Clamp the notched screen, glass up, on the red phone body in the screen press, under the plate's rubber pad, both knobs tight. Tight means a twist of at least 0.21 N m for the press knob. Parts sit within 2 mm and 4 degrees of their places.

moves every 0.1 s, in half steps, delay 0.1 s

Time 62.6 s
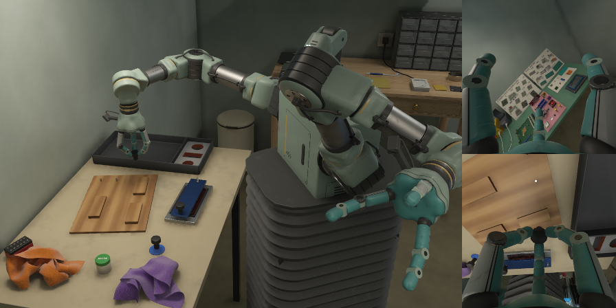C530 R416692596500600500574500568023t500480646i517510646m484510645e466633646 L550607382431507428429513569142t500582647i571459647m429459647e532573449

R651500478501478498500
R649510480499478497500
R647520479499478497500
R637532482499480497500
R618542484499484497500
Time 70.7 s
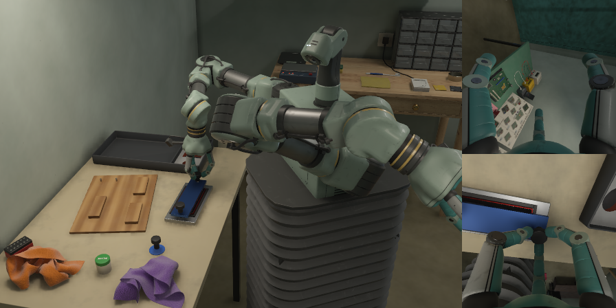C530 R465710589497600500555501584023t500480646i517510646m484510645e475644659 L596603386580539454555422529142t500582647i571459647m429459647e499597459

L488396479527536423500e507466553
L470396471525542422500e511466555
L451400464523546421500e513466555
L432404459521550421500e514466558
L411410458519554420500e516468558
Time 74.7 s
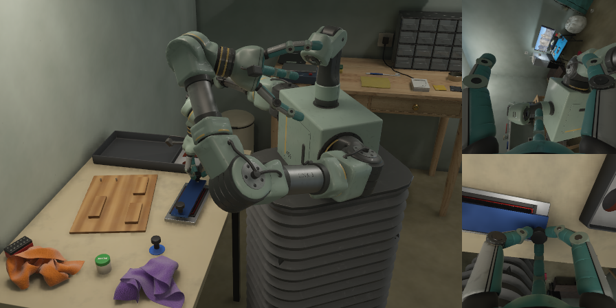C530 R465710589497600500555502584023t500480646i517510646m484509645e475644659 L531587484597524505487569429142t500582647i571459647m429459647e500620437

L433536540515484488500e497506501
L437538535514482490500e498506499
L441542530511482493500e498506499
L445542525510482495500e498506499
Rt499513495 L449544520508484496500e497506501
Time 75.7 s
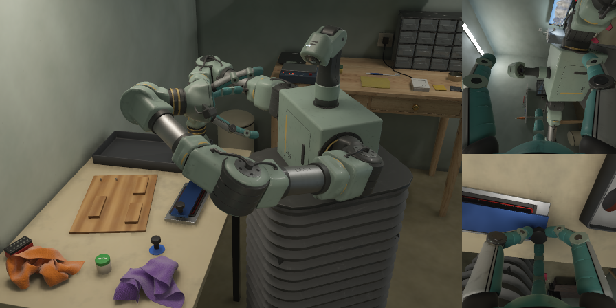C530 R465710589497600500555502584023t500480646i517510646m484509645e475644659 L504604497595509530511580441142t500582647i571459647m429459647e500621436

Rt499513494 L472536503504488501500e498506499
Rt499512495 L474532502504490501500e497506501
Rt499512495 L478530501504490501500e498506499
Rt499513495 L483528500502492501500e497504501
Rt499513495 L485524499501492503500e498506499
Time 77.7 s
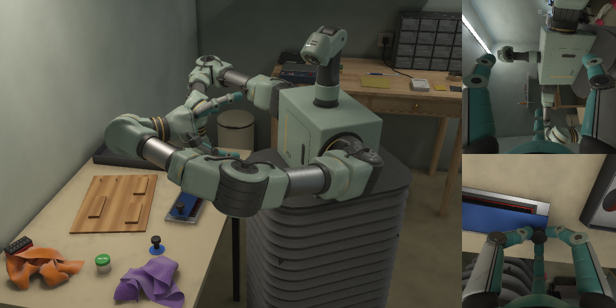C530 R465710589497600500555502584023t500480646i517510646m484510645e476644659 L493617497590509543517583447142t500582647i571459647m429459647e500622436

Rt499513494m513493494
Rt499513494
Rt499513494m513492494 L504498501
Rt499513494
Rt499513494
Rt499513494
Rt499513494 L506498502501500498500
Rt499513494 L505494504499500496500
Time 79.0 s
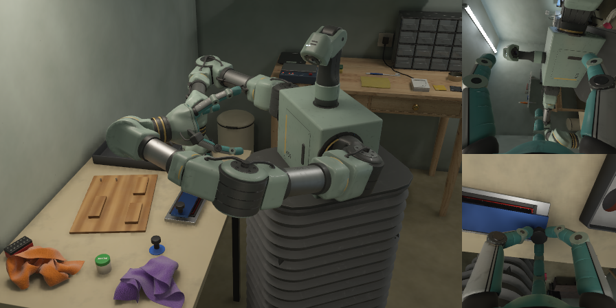C530 R465710589497600500555502584023t500480646i517510646m484510645e475644659 L494615499590501543525580445142t500582647i571459647m429459647e500622436

Rt499513494 L498472518493500464500
Rt499513494 L495468521493502459500
Rt499513494 L490464524492502455500
Rt499513494 L484462526491502448500
Rt499513494 L477464530488504443500
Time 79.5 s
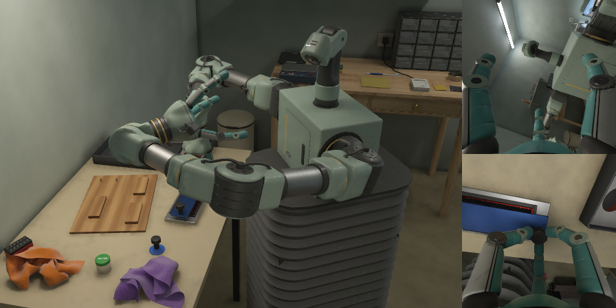C530 R465710589497600500555502584023t500480646i517510646m484510645e475644659 L492608503588478542545567441142t500582647i571459647m429459647e498624437

Rt499513494 L468464531487504440500
Rt499513494 L460466537486506436500e483532513
Rt499513494 L450468540484506431500e483532513
Rt499513494 L440474545483508426500e485534512
Rt499513494 L430482548480508423500e485532512
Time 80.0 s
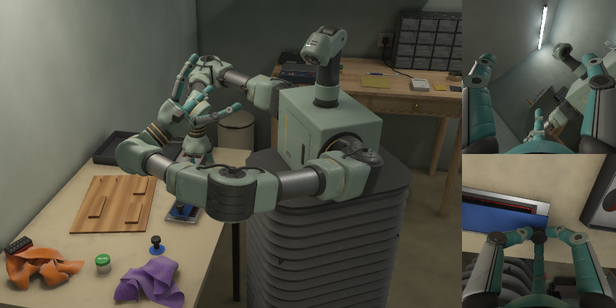C530 R465710589497600500555502584023t500480646i517510646m484510645e475644659 L483600511571445543567534434142t500582647i571459647m429459647e496628439

Rt499513494 L422494553477510420500e485532514
Rt499513494 L414506559476512416500e484532516
Rt499513494 L407522565475514413500e487534514
Rt499513494 L403540572475516409500e486534516
Rt499513494 L403560579471516405500e486536516
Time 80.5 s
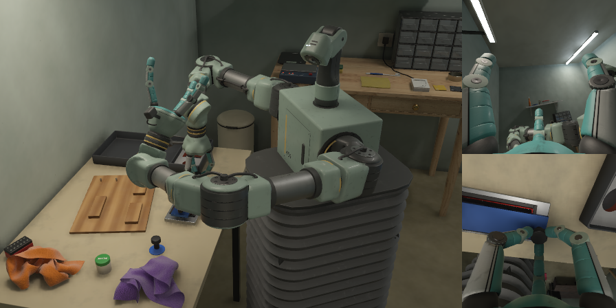C530 R465710589497600500555502584023t500480646i517510646m484510645e475644659 L464600523533420550565480426142t500582647i571459647m429459647e493634442

Rt499513494 L405578584470520405500e489538513
Rt499513494 L411594586468520404500e488532517
Rt499513494 L422602589467522406500e490528516
Rt499513494e497496497 L434604592465524412500e489520519
Rt499513494 L447598592463524417500e488512521
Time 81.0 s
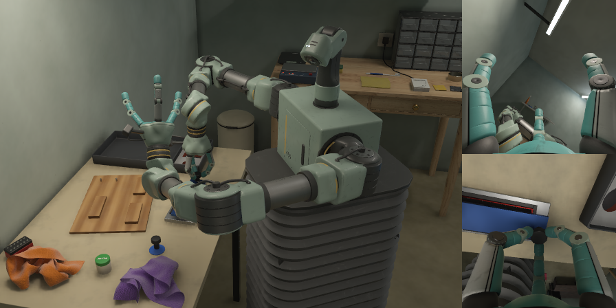C530 R465710589497600500555502584023t500480646i517510646m484510645e475644659 L443618542487427567521432430142t500582647i571459647m429459647e490642446

Rt499513494 L457586589463524424500e488504523
Rt499513494 L465576583463522430500e490494522
Rt499513494 L469566576464518433500e490488524
Rt499513494 L473562571463514436500e488484528
Rt499513494 L478560564463510436500e488484528
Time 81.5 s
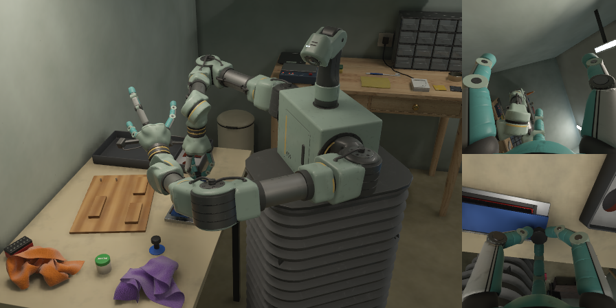C530 R465710589497600500555502584023t500480646i517510646m484510645e475643659 L433637561468460586469419451142t500582647i571459647m429459647e487643451

Rt499513494 L480564557463508436500e491480526
Rt499513494 L485568548463504436500e491484526
Rt499513494 L489568538463500436500e490484530
Rt499513494 L493568532462496438500e492480529
Rt499513494 L497568522462492438500e492482529
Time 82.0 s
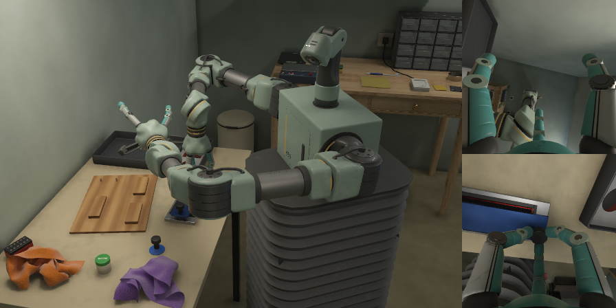C530 R465710589497600500555502584023t500480646i517510646m484510645e475643658 L429653572463500593431433473142t500582647i571459647m429459647e485640457

Rt499513494 L502568513463488441500e492482529
Rt499513494 L506566506463484441500e491486531
Rt499513494 L510562497465480443500e491488531
Rt499513494 L514558490465476443500e491488531
Rt499513494 L517552482466474446500e495484526
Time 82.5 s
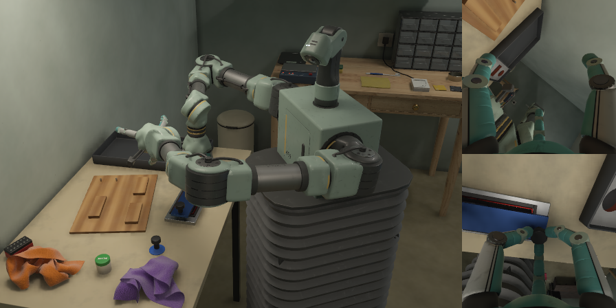C530 R465710589497600500555502584023t500480646i517510646m484510645e475643658 L428668574463541584410462479142t500582647i571459647m429459647e483636463

Rt499513494 L519546477467472448500e494484530
Rt499513494 L522542474468470453500e494488530
Rt499513494 L523536470467468455500e494492530
Rt499513494 L526532467468466457500e493492532
Rt499513494 L528526463470464458500e495492528
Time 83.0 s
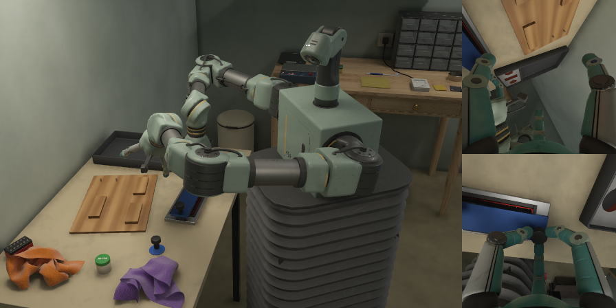C530 R465710589497600500555502584023t500480646i517510646m484510645e475643658 L432679568468571563407489464142t500582647i571459647m429459647e482633468

Rt499513494 L530520462471464460500e498486525
Rt499513494 L532514462472464465500e498488525
Rt499513494 L534510463471464467500e496492528
Rt499513494 L534506463473464469500e498492525
Rt499513494 L536502464474466470500e498490525
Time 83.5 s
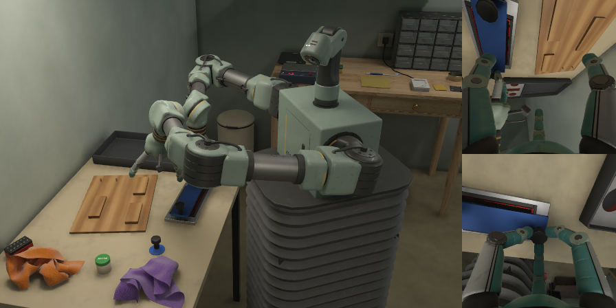C530 R465710589497600500555502584023t500480646i517510646m484510645e475643658 L439684559477591536421504439142t500582647i571459647m429459647e482630474

Rt499513494 L535498466478466473500e499490521
Rt499513494 L536496468479468476500e497496520
Rt499513494 L535494472479468480500e497498520
Rt499513494 L534492474479470480500e497498520
Rt499513494 L532492475481472483500e500492519
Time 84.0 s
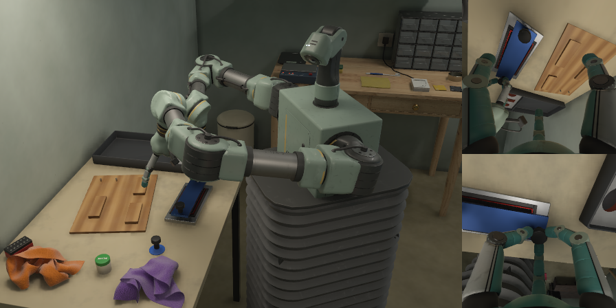C530 R465710589497600500555502584023t500480646i517510646m484510645e475643658 L446684553487597519437506423142t500582647i571459647m429459647e481629477

Rt499513494 L531490479484476484500e499496516
Rt499513494 L529490483486478487500e499496515
Rt499513494 L527490484488480487500e499496515
Rt499513494 L524490485489482490500e500496513
Rt499513494 L521490488490484492500e501496511
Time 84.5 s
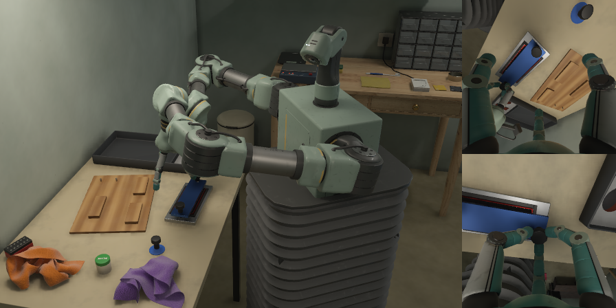C530 R465710589497600500555502584023t500480646i517510646m484510645e475643658 L452683548496600506452503412142t500582647i571459647m429459647e481628479

Rt499513494 L518490491492486493500e499500510
Rt499513494 L513492492494490494500
Rt499513494 L511494493495494496500
Rt499513494 L508496496497496497500
Rt499513494 L505498498498498499500
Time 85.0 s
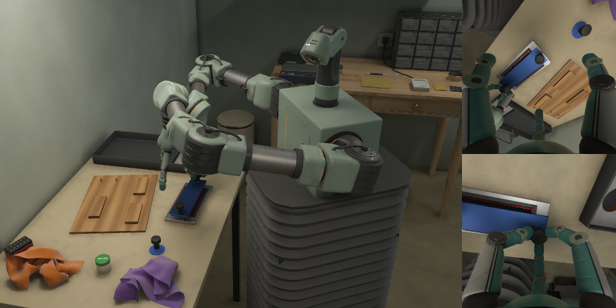C530 R465710589497600500555502584023t500480646i517510646m484510645e475643658 L455681546500600500460500409142t500582647i571459647m429459647e481627481

Rt499513494
Rt499513494 L503498499
Rt499513494
Rt499513494
Rt499513494
Rt499513494
Rt499513494
Rt499513494 L501496496
Rt499513494
Rt499513494
Rt499513494
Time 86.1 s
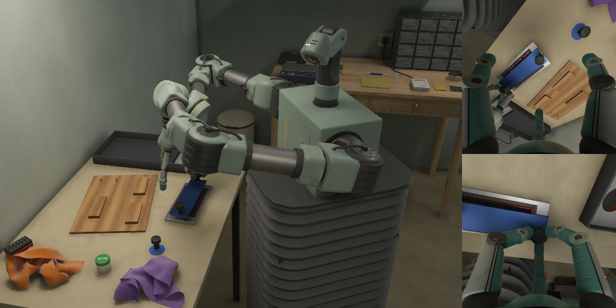C530 R465710589497600500555502584023t500480646i517510646m484510645e475643658 L455681546500600500460500408142t500582647i571459647m429459647e481626481

Rt499513494
Rt499513494
Rt499513494 Lt500499500i499500500m501500500
R500500500501528498500t499513494 L503506499t500491500i492505500m508505500
R500500500499572496500t499513494 L502518501t500488500i490506500m510506500
R500500500498612495500t499513494 L500540500t500489500i490506500m510506500
R500500500499634497500t499512494 L500560500t500492500i491505500m509505500
R502500501499640497500t499512494i487491493 L501576498t500494500i490506500m510505500
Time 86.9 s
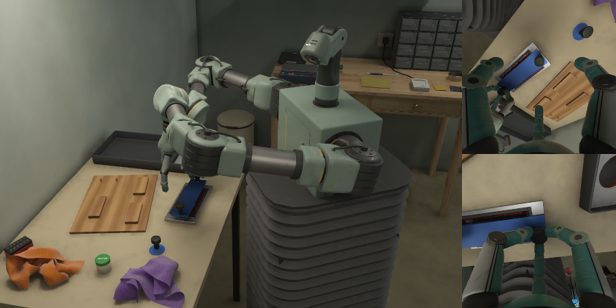C530 R465710589499600500584501555023t500480646i517510646m484510645e475644658 L455685546500600500460500408123t500569647i560465647m440465647e481628481

R502500501500642500500t499512494 L503582499t500495500i490506500m510505500
R502500501500642500500t499512494 L503576499t500495500i491505500m509505500
R502500501500642500500t499512494e500514500 L503562499t500493500i490506500m509506500
R502500501500642500500t499512495 L503542499t500492500i490506500m509506500
R502500501500642500500t499512495m513491493 L503526499t500492500i490506500m510506500
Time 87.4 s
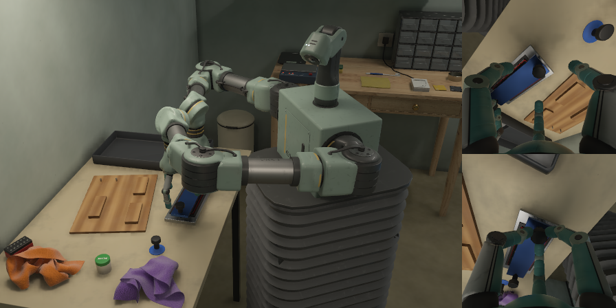C530 R465710589500600500590500457023t500481645i517510646m484510646e475648658 L454701546500600500460500408094t500560647i545474647m454473647e480639480

R502500501500642500500t499512495 L503512499t500492500i490506500m510506500
R502500501500642500500t499512495 Lt500492500i489506500m510506500
R502500501500642500500t499512494 Lt500492500i489506500m511506500
R502500501500642500500t499512495i487492494 Lt500489500i489506500m511506500
R504500499500614500500t499506498i493496497m506496497e499512496 Lt500488500i495503500m505503500
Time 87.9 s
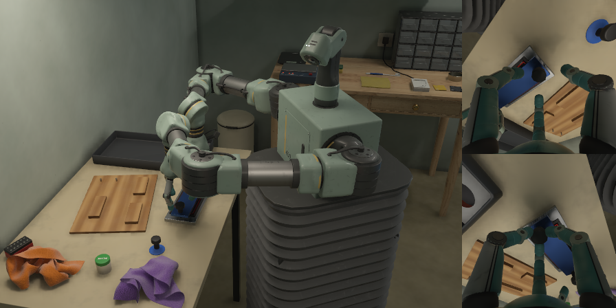C530 R465710589500600500510500401023t500481646i517510646m484510645e475652658 L454704546500600500460500408063t500547647i530483647m469482647e479642480

R504500499500572500500t500499500i499500500m499500500 Lt500488500i496503500m505503500
R504500499502500501500t500498500i501501500m498501500 Lt500487500
R503500499500432500500t500497500i502501500m498501500 Lt500497499i494503498m506504498
R503500499500380500500t500496500i503501500m497501500 Lt500494498i489506496m511506496
R503498499500356500500i503501500m498501500 Lt500497499i498501499m503501499
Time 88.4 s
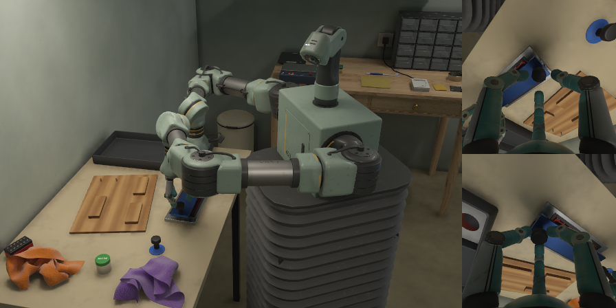C530 R465710590500600500494500400028t500478646i519512646m481512646e475653658 L454704546500600500460500408040t500532647i523487646m477487646e479642480

R503496499500348500500 Lt500497500i503498501m497498501
R503496499502348501500t500499500i502501500m498501500 Lt500499501
R503496499502346501500t500499500m498501500e496478499 Li504498501
R503498499500346500500t500498500m498501500
R503498499500346500500m498501501
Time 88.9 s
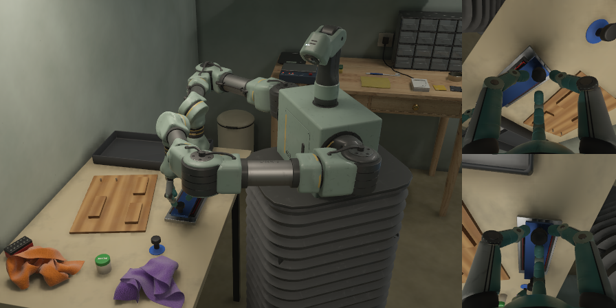C530 R465710590500600501586501449035t500474646i522513646m478513646e475649658 L454704546500600500460500408039t500528647i524486646m477486646e479642480

R503498499500348500500i501500501
R503496499500348500500
R503496499502348501500i501500500e498476495
R503496499502346501500t500500501
R503498499502346501500
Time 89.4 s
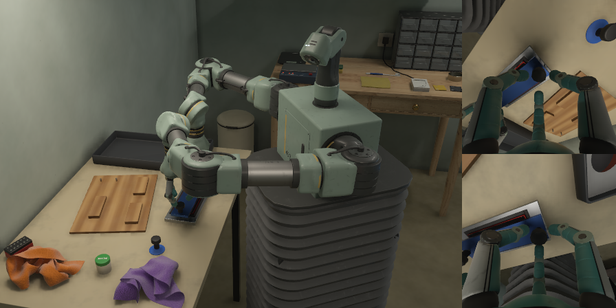C530 R465710590500600500583500555038t500473646i523513647m477514647e475645658 L454704546500600500460500408040t500528647i524486646m476486646e479642480

R503498499501346498500
R503498499501348498500
R503496499501348498500e498478499
R503496499500348500500
R501496498500346500500
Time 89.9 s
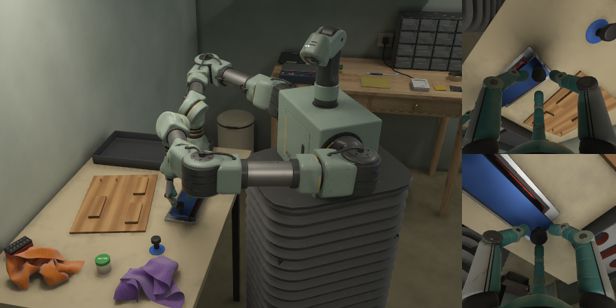C530 R465710590500600501486499599038t500473647i523513646m477514647e475641658 L454704546500600500460500408040t500528647i524486646m476486646e479642480

R503498499500346500500
R503498499500346500500
R503496499500346500500e499478496
R503498499500346500500
R503496499500348500500t500502500i499500500m501499500
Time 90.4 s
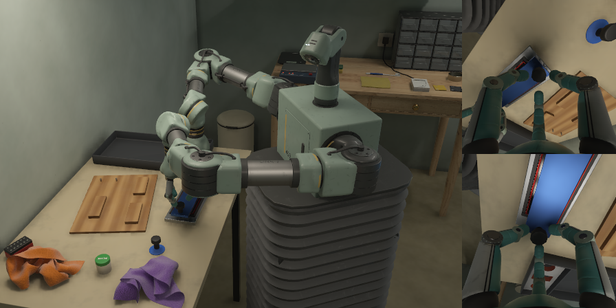C530 R465710590500600500405500530038t500473647i523513646m477514647e475637657 L454704546500600500460500408040t500528647i524486646m476486646e479642480

R503496499502348501500t500506500i492496500m504497500
R503496499502348501500i491495500
R503498499503378499500t500506500i496498500m505497500
R503498499501426498500t500505500i500500499m505497500
Rt500501500m505497500
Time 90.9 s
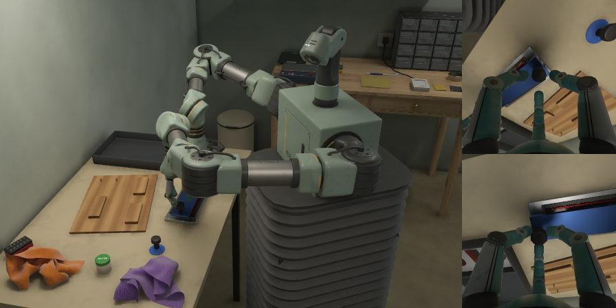C530 R465710589500600500425500434027t500479647i518512647m481511647e474633656 L454704546500600500460500408040t500528647i524486646m476486646e479642480

Rt500505497i493495497m505498497
Rt500509496i488492496m509495495
Rt500511495i486491494m511494494
Ri487492494 L503498499
Rt500511495i486492493m512494494 L503504499502498501500
L504512499
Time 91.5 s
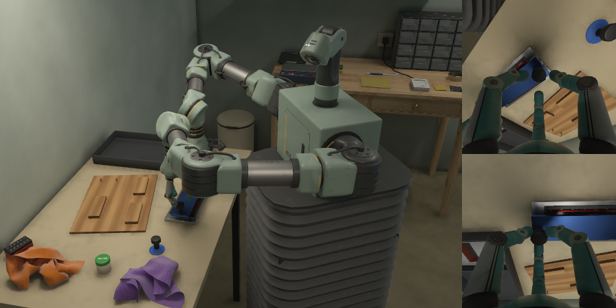C530 R465710589500600500430500428024t500480647i517510646m482510646e474633656 L454704546500600500460500408040t500528647i524486646m476486646e479642480

Rm513494493 L504520499
Rt500511495 L504524499500498500500
Ri485491493 L503524499
Rt500512495m514493493 L503520499
L503514499
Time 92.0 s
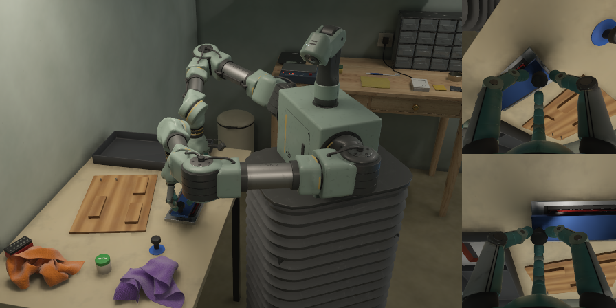C530 R465711590500600500430500429024t500480647i517510646m482510646e474633656 L455709546500600500462500408040t500528647i524486646m476486646e479645480

Ri484491492 Lt500495500i496502500m504502500
Rm515493493 L503502499500502500500t500491500i493504500m506504500
Rt500513494 Lt500496499i495503499m505503499
Ri483491491m515493492 Lt500497500i498501500m502501500
Ri483490491m516492492 Lt500500499i496502500m504502500
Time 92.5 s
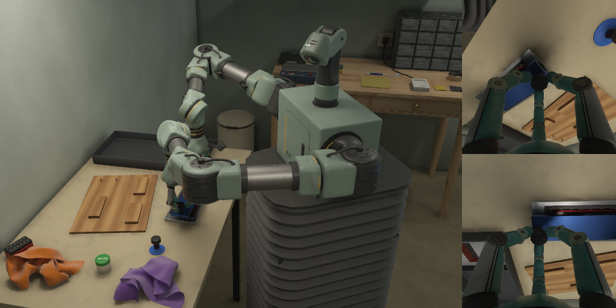C530 R465710590500600500430500429024t500480646i517510646m483510646e474633656 L455710546500600500461500408029t500523646i519489646m481489646e479646480

hold
Li499501500
Lt500495499i496502498m504502498
L503498499499502502500t500490496i489506494m510506494
R503496499502530501500e497498497 L503498499499532502500
R503496499501578503500 L503496499499578502500t500491497
R503496499499620502500 L503496499500620500500
R502498501499642502500 L502496501500642500500i490507495
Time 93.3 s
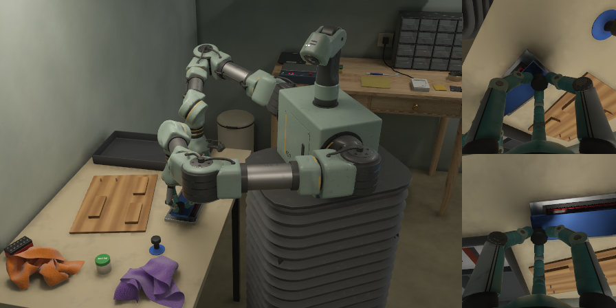C530 R465710589500600501420500440023t500480646i517510646m483510646e474633656 L455711546500600500446500416025t500521646i517490646m483491646e479645480

R502498501500650500500e501518504 L502496501502648501500m511506495
R502498501500652500500 L502496501502650501500t500490496i488509494m512507494
R503498499500652500500i482492491 L502496501502652501500t500489495i486510492m514508493
R503498499499652502500 L502496501499652502500t500488495i485510492
R502498501499652502500 L502496501499652502500
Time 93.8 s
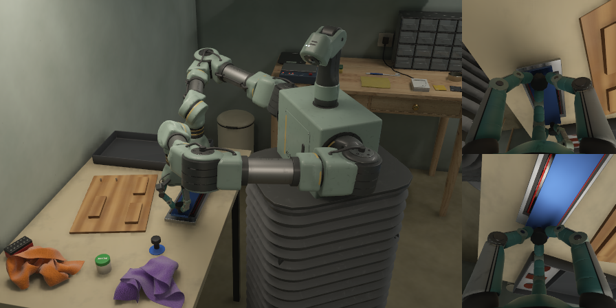C530 R465711589500600500414500551023t500480646i517510646m483510646e475638657 L455711546500600500401500517024t500521646i517490646m484490646e480638481

R502498501500652500500 L502496501499650502500m514509492e502484507
R502498501500652500500e499514502 L502496501502650501500
R502498501500650500500 L502496501502650501500
R502496501500650500500 L502496501500652500500
R503498499500652500500 L502498501499652502500
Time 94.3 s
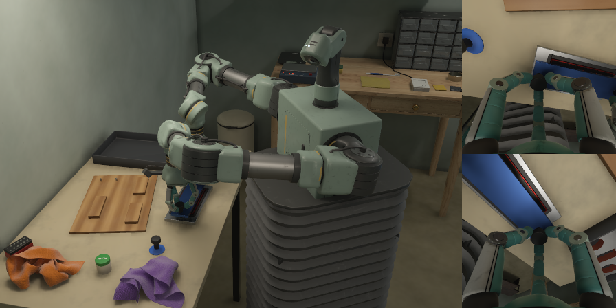C530 R465711589500600500497500600023t500480647i517510646m483510646e475641658 L455711546500600500460500592024t500520646i517489646m484490646e480634482

R503498499500652500500 L502496501499650502500
R503498499500652500500 L502496501502650501500
R503498499499652502500e502518501 L502496501500650500500
R503498499499652502500 L502496501500652500500
R503498499500650500500 L504496501499652502500i487512492m516508492
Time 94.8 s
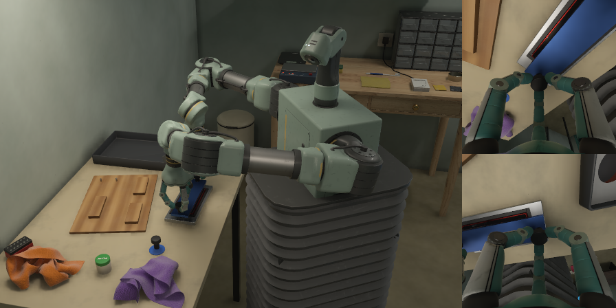C530 R465711589500600500588500548023t500481646i517511646m483510646e475646658 L454711546500600500563500577024t500520646i516489646m483490646e480630483

R503498499500650500500 L504498501500652500500
R503498499500652500500e498516495 L504498501500650500500
R503498499500652500500 L504498501500650500500t500490495i487510492m515508492
R503498499500652500500 L504496501502620501500t500495498i494505497m507504497
R503498499499652502500 L504496501502574501500t500499500i500499500m500499500
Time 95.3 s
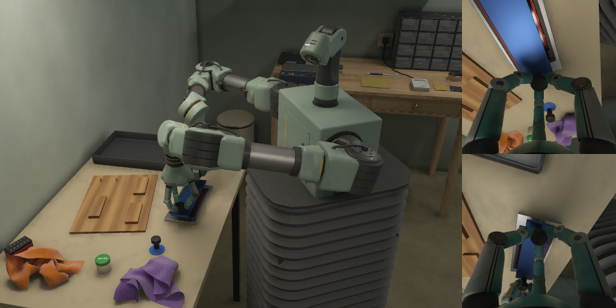C530 R465711590500600500582500443023t500481646i517511646m483510646e475649658 L454711546500600500598500478024t500520646i517490646m483490646e481628485

R503498499499652502500 L504496501500502500500t500501500i502499500m499499500
R503498499499650502500i483492492m515492492e501518498 L503498499500430500500t500502500i503499500m498498500e498514499
R503498499500620500500t500506498i492496497m508496497 L503498499500380500500t500504500i504499500m498498500
R503498499500574500500t500499500i500500501m500500501 L503498499501354498500i503498500m498498500
R503498499500502500500t500498500i501501500m499501500 L503498497500348500500
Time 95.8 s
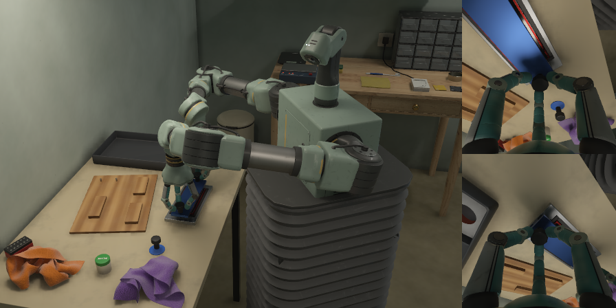C530 R465711590500600500489500401024t500481646i517511646m483510646e476653658 L455711546500600500598500481031t500524646i519489646m480488646e481628485

R503498499500430500500t500497500i502502500m498501500 L503498499500346500500i502499500m498499500
R503498499502380501500t500497499i503502499m497502499 L503498499500348500500t500501500
R503498499502356501500t500495500i505502500m495503500 L503496499502348501500i502499500
R503496499500348500500m496502500 L503496499502348501500t500501500e496522492
R503496499501346498500 L503498497500346500500
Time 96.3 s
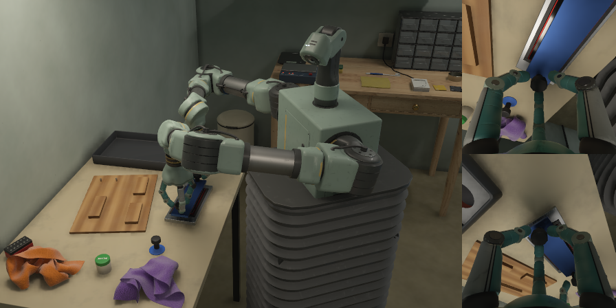C530 R465711590500600500531500405033t500476646i521513647m479512646e475652658 L454711546500600500561500579036t500526647i522487646m477487646e480630484

R503496499500346500500i501500500 L503498499501346498500
R503498499500348500500e497478497 L503498499501346498500
R503498499500348500500 L503498499500346500500
R503496499502346501500 L503498499500346500500
R503496499502346501500 L503498499500348500500
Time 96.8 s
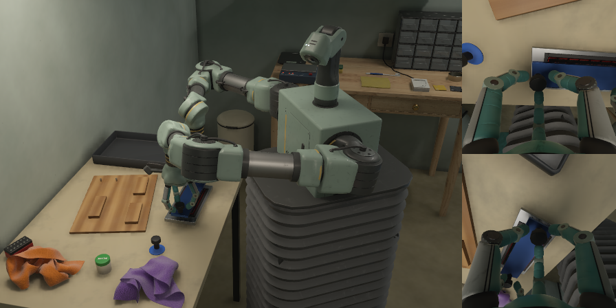C530 R465711590500600500599500487038t500473647i523514647m476514647e475647658 L454711546500600501455500589038t500527647i523486646m477487646e480635482

R503496499500346500500 L503496499500348500500
R503498499500348500500e499480496 L503498499500348500500e498534495
R503498499500348500500 L504498499500346500500
R503498499500348500500 L503498499500346500500
R503496499500346500500 L503496499501346498500
